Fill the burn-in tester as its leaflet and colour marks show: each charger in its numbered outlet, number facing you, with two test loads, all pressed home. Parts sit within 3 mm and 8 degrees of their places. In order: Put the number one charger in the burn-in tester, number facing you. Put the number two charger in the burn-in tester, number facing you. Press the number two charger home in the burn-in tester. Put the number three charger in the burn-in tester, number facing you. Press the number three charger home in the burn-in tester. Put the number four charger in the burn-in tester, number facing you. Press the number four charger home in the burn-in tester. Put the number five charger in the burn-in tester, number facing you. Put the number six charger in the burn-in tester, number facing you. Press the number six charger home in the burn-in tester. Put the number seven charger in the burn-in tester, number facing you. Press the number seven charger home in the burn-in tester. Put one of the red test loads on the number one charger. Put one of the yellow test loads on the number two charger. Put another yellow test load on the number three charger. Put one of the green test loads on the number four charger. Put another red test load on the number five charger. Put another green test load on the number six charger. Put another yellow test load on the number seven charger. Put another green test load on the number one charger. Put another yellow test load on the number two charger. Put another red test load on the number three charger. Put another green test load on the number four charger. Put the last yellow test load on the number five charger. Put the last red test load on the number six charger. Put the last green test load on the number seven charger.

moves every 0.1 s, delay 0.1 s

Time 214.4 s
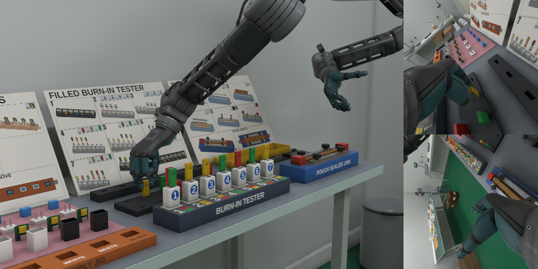C511 R614536619559498419441568456096t515488623i521606624m504606625r487607622e684487674 L466587547499600500570501571004t515466624i516438624m506456570r490460562e539487513

Lm500500497r500500497
Li501512496m500500497r500499497
L500498500
L501490499501500500500m500500497r500499497
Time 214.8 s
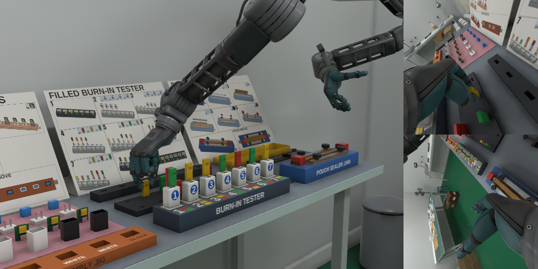C511 R614536619559498419441568456096t515488623i521606624m504606625r487607622e684487674 L466587547499600500570501571004t515466624i515439625m507456566r490459558e539487513

L503481496501499500500
L511474486504497502500
L521471477507495504500t502486496m500499498r500499499
L529470470507494504500e510454460
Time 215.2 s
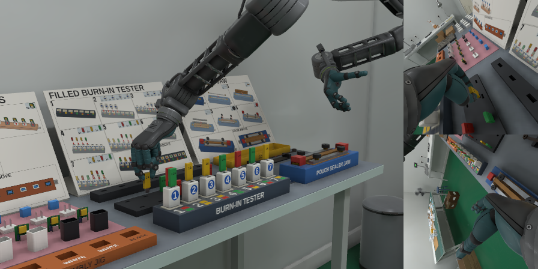C511 R614536619559498419441568456096t515488623i521606624m504606625r487607622e684487674 L470577542496600505567499574004t515466624i515439625m507456564r490458556e542478503

L530469470506495503500
L529469471504496502500
L530469471502497501500
L529469471499500499500
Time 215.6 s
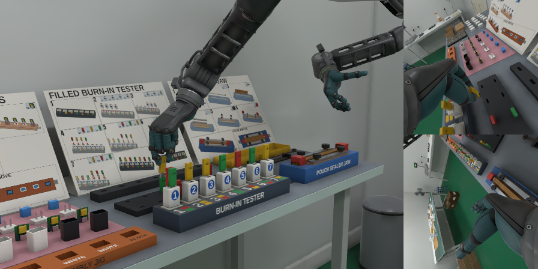C511 R614536619559498419441568456096t515488623i521606624m504606625r487607622e684487674 L481566531492599511563497577004t515466624i515438625m507455563r490458556e544456490

L529469472496503497500
L527475474493506495500
L524485477491507494500
L515507486493505496500
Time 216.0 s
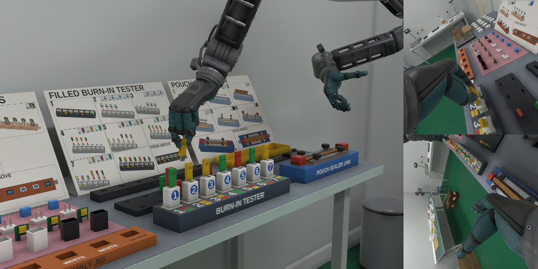C511 R614536619559498419441568456096t515488623i521606624m504606625r487607622e684487674 L494554519497600503568500573004t515466624i515438625m507455563r490458556e542435488

L505526495497502498500
L501532500
L500524500
L500513500
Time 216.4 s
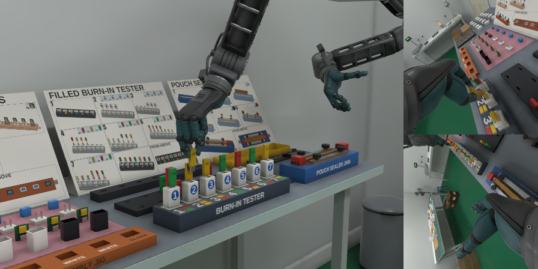C511 R614536619559498419441568456096t515488623i521606624m504606625r487607622e684487674 L496564518499600500569500572004t515466624i515438625m507455563r490458556e544445488

hold
hold
hold
L499501502
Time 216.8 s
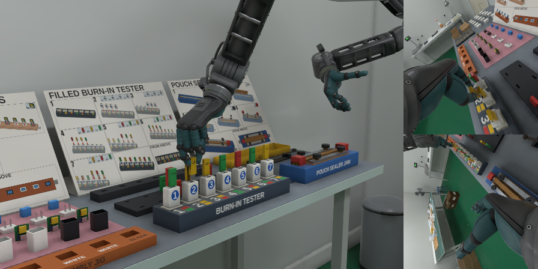C511 R614536619559498419441568456096t515488623i521606624m504606625r487607622e684487674 L496566518499600500569501572004t515466624i515438625m507455563r490458556e544447488

L498503504
L498504503
L499504501500501501500
L499503500
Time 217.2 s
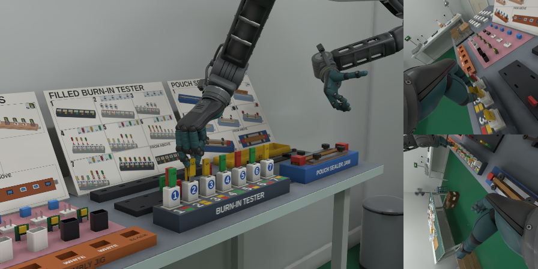C511 R614536619559498419441568456096t515488623i521606624m504606625r487607622e684487674 L495567519498600500570501571004t515466624i515438625m507455563r490458556e545449488

L500503500500500500500
hold
hold
L500500500
hold
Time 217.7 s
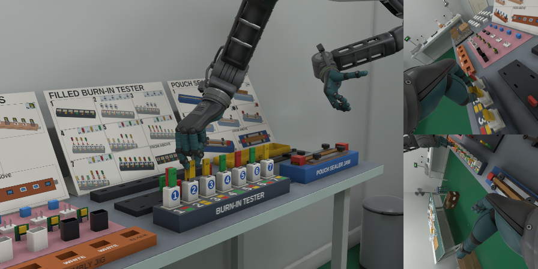C511 R614536619559498419441568456096t515488623i521606624m504606625r487607622e684487674 L495568519499600500570501572004t515466624i515438625m507455563r490458556e545450489

hold
L500502500499500500500t500487496r500499500
L500504500498501501500
L500505500
L501504500
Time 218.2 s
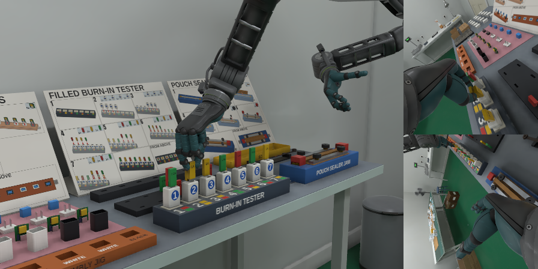C511 R614536619559498419441568456096t515488623i521606624m504606625r487607622e684487674 L495569519498600498570502571004t514466624i515438625m507455563r490457556e545452489

L501503500
L502503500
hold
hold
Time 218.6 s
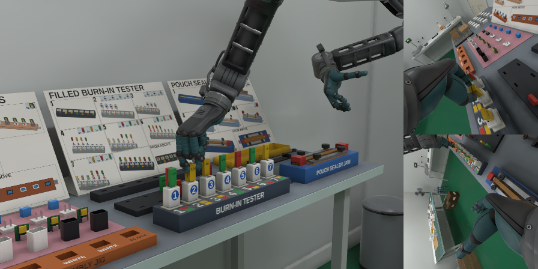C511 R614536619559498419441568456096t515488623i521606624m504606625r487607622e684487674 L495570519498600498570503571004t514466624i515438625m507455563r490457556e546453489

L501502501
hold
hold
Lt502487496
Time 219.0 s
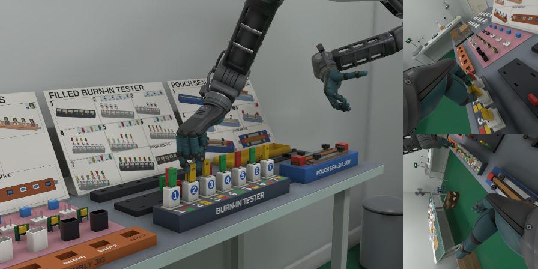C511 R614536619559498419441568456096t515488623i521606624m504606625r487607622e684487674 L495570519498600498570503571004t514466624i515438625m507455563r490457556e546453489

hold
hold
L501501500t502489496i502510497
L500500499t502491497i501508498
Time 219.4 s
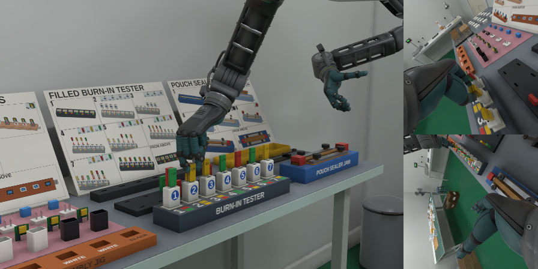C511 R614536619559498419441568456096t515488623i521606624m504606625r487607622e684487674 L495570519498600498570503571004t514466624i515438625m507455563r490457556e545453489

Lt501496499i501504499
Lt499500500i499500500
Lt500502500i500498500
L500500500t500504500i500496500
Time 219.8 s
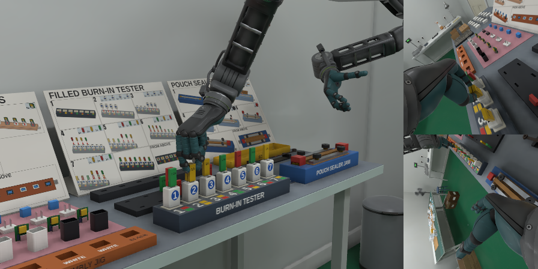C511 R614536619559498419441568456096t515488623i521606624m504606625r487607622e684487674 L495570518498600498570503571006t514467624i515437625m507455563r490457556e545452489

hold
hold
Lt500504500m500501505r500502504
Lm500501506r500501505
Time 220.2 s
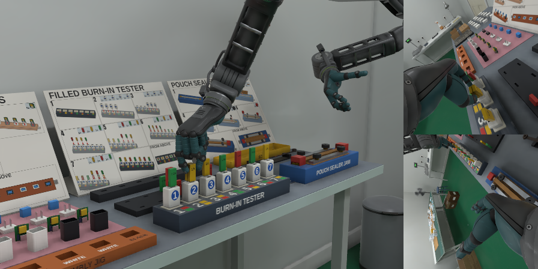C511 R614536619559498419441568456096t515488623i521606624m504606625r487607622e684487674 L495570518498600498570503571011t514471624i515433625m507455564r490457557e545452489

L500494500i500499500m500500507r500501505
L500485500m500500502r500501505
L497479507m500500502r500501505
L493480518t501501501m500500502r500501504
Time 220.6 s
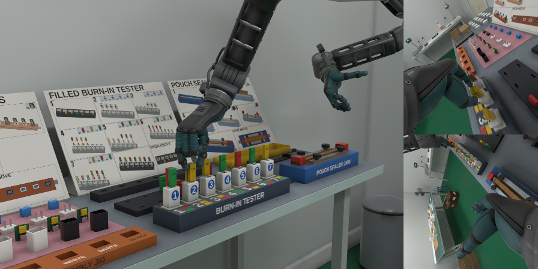C511 R614536619559498419441568456096t515488623i521606624m504606625r487607622e684487674 L495565519498600498570503571014t514473624i515432625m507456569r490459564e544448488

L490492532501499499500
L487507540m499500502r500501501
L486518545501498499500m499500502
L485521545m500500502
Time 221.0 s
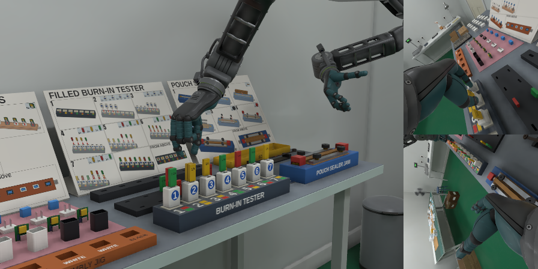C511 R614536619559498419441568456096t515488623i521606624m504606625r487607622e684487674 L490566534499600499569501572015t515474625i516432625m506456572r490460566e545461492

L487523539501499499500m500500502
L491527529m500500502
L495527517
L498524507e499517513
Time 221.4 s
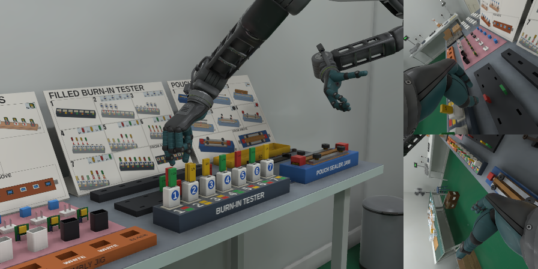C511 R614536619559498419441568456096t515488623i521606624m504606625r487607622e684487674 L486576547500600500568500573015t515474625i516432625m506456574r490460566e546479501

L499515500
L500507499
hold
hold
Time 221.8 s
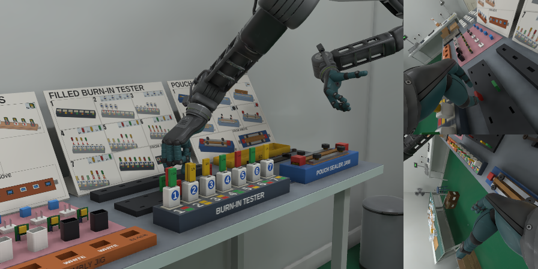C511 R614536619559498419441568456096t515488623i521606624m504606625r487607622e684487674 L485580547500600500569500573015t515474625i516432625m506456574r490460566e545481503

L500501499
L500507499
L500513499t500497500i500503501
L500516500t500494499i500503500m500500499
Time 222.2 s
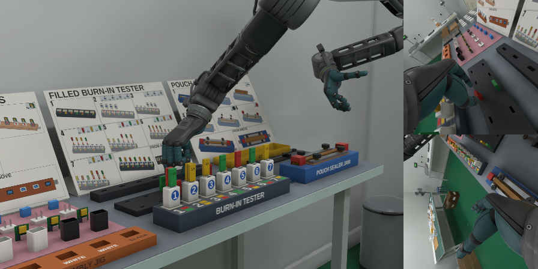C511 R614536619559498419441568456096t515488623i521606624m504606625r487607622e684487674 L485582547500600500568500573015t515474625i516432625m506456574r490460566e546482504

L500515501t500497500m500500501
L500509500m500500501
Lm500500501
Li499500500
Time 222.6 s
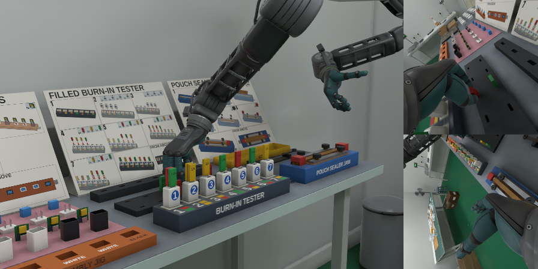C511 R614536619559498419441568456096t515488623i521606624m504606625r487607622e684487674 L486587547500600500568500573010t515471625i516435625m506457575r490460566e546485506

L500500500t500494500i500503501
hold
Lt500494500i500505500
Lt500498499i500503499
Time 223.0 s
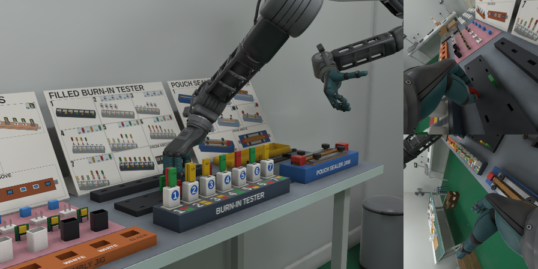C511 R614536619559498419441568456096t515488623i521606624m504606625r487607622e684487674 L486587547500600500569500573005t515467625i515437626m506457575r490460566e546485506

Lt500493497i501509497m500500498r500500499
Lt501487495i502514495m500500497r500500497
Lt502483494i503517494
Lm500500497r500500497
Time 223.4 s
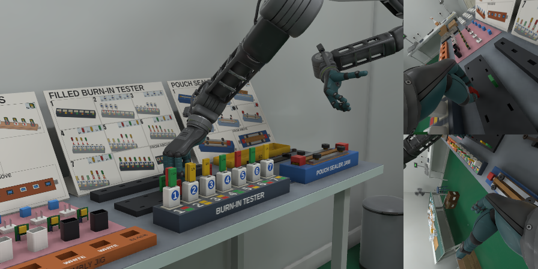C511 R614536619559498419441568456096t515488623i521606624m504606625r487607622e684487674 L486587547500600500569500573004t515466624i515439625m506456572r490460564e546485506

Lm500500497r500500497
Lm500500497
Lm500500497r500500497
L500498500
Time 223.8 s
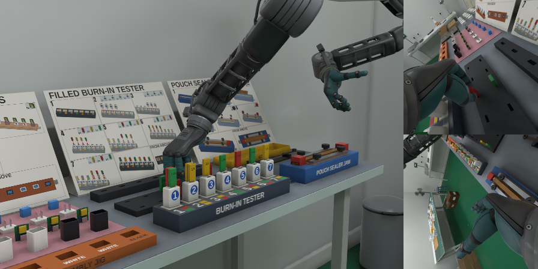C511 R614536619559498419441568456096t515488623i521606624m504606625r487607622e684487674 L486587547500600500568500573003t515466624i516439625m506456569r490460561e546485506

L500489500m500500497r500499497
L500477500
L500464500m500500497r500499498
L502455497
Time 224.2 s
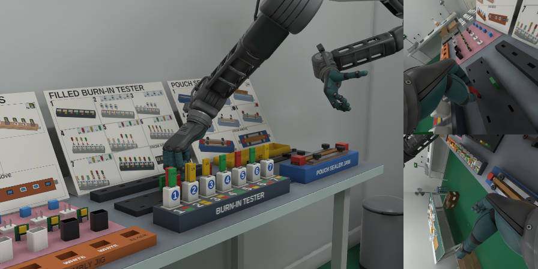C511 R614536619559498419441568456096t515488623i521606624m504606625r487607622e684487674 L486578547500600500568500573003t515466624i516439625m506456566r490459558e546480502

L512456487502499500500m500500497r500499499
L523462476503497501500
L531467469
L532468469m500499499r500499499
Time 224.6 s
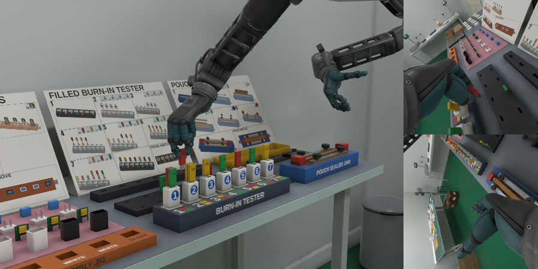C511 R614536619559498419441568456096t515488623i521606624m504606625r487607622e684487674 L492563541498600503567499575003t515466624i516439625m507456563r490458557e546460491

L532470469499502499500
L530477471497503499500
L519503482497503499500
L507528494
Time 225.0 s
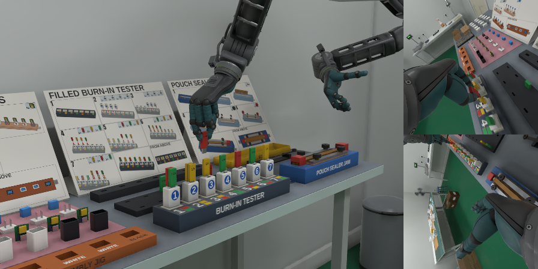C511 R614536619559498419441568456096t515488623i521606624m504606625r487607622e684487674 L505554528499600500569501572004t515466624i516439625m507455563r490457556e543440488

L502535500
L500526500
L499514499
hold
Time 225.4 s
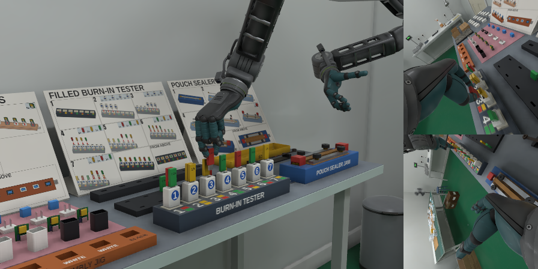C511 R614536619559498419441568456096t515488623i521606624m504606625r487607622e684487674 L506565528499600500569500572004t515466624i516439625m507455563r490457556e546452488

hold
hold
hold
L499502502499498501500
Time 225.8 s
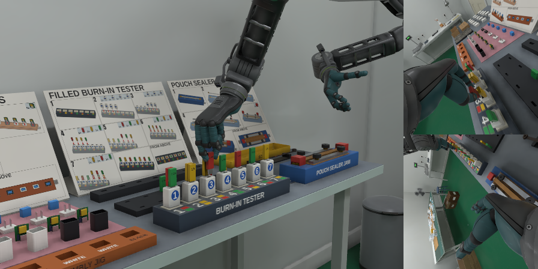C511 R614536619559498419441568456096t515488623i521606624m504606625r487607622e684487674 L505566528499600500569500572004t515466624i516439625m507455563r490457556e546452488

L498505504498497502500
L499506504
L500504501
L500503499
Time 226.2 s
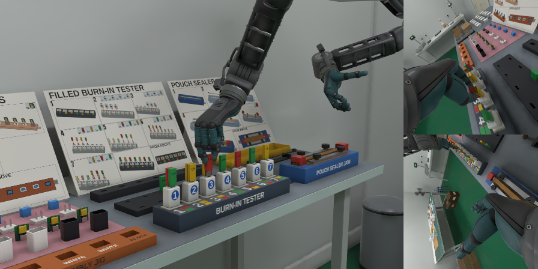C511 R614536619559498419441568456096t515488623i521606624m504606625r487607622e684487674 L505567529498600498567503574004t515466624i516439625m507455563r490457556e548456489

L500503500
hold
hold
hold
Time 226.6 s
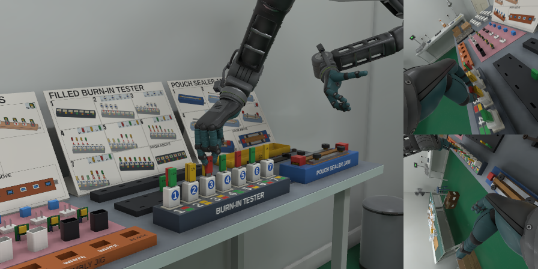C511 R614536619559498419441568456096t515488623i521606624m504606625r487607622e684487674 L505568529498600498567503574004t515466624i516439625m507455563r490457556e548457489

L500502500
L500504500500499500500
L501505500
L501504500
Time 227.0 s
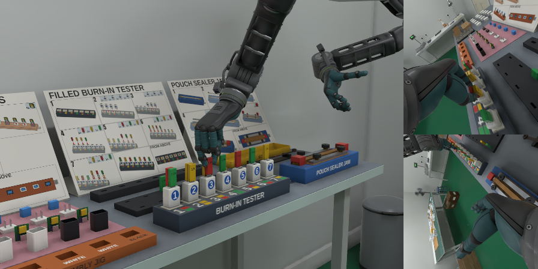C511 R614536619559498419441568456096t515488623i521606624m504606625r487607622e684487674 L505570529498600498567503575004t515466624i516439625m507455563r490457556e548458489

L501504500
L501503501e497500501
Lt503485495e497499501
hold
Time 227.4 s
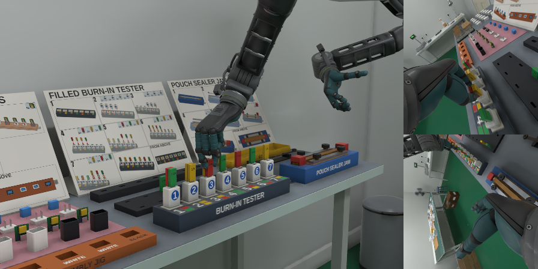C511 R614536619559498419441568456096t515488623i521606624m504606625r487607622e684487674 L505570529497600498567503574004t516466624i516439625m507455563r490457556e548459490

hold
hold
L501501500t502488497i501512497
L500500500t500496499i500504499
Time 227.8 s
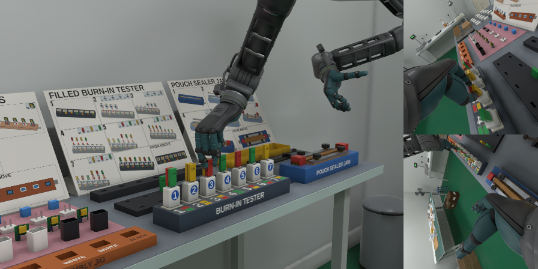C511 R614536619559498419441568456096t515488623i521606624m504606625r487607622e684487674 L505570529497600498567503574004t516466624i516438625m507455563r490457556e548459490

Lt500501500i500499500
Lt500503500i500497500
Lt500505500i500495500
Lt500507500i500495500m500501505r500502504
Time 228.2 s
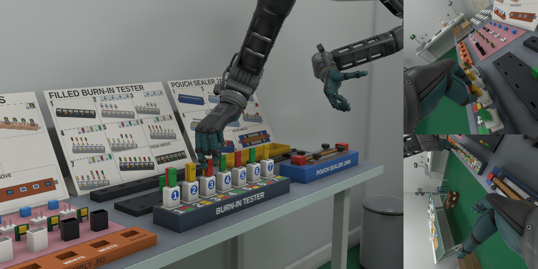C511 R614536619559498419441568456096t515488623i521606624m504606625r487607622e684487674 L505570529498600498567503574009t515469624i516435626m507455563r490457556e548458490

Lt500505500m500501504r500503506
Li500499500m500500506r500503507
Lm500500506r500501506
L500498500m500500507r500500504
